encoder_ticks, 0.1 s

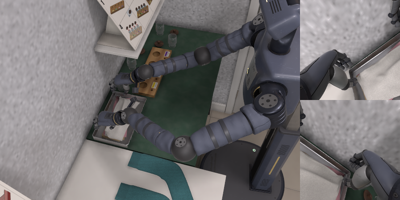R joints 48 3 -43 63 -2 -61 46, 729 -46 95, 24 -2 -97, 97 -5 24, 40, tips 15 19 125, 21 74 126, 4 74 125, -13 75 122, -27 77 110. L joints 71 29 -89 66 39 -34 52, 743 161 93, 23 -4 -97, -95 18 -24, 40, tips 15 -19 124, 21 -74 125, 4 -74 126, -13 -75 122, -28 -77 110. Torso joints 757. Base. Camera 320 950 1372, 15 -60 -79, -98 -18 -5
2595,2080,1555,2764,2025,1354,2573,40,15,19,125,21,74,126,4,74,125,-13,75,122,-27,77,110,2856,2382,1030,2795,2494,1658,2637,40,15,-19,124,21,-74,125,4,-74,126,-13,-75,122,-28,-77,110,757,0,0,2048

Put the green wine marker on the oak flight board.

2574,2094,1555,2823,2018,1325,2578,40,15,19,124,21,74,125,4,74,125,-13,75,122,-27,77,110,2852,2413,1037,2847,2474,1652,2650,40,15,-20,124,21,-74,125,4,-74,125,-13,-75,122,-27,-76,109,757,0,0,2048
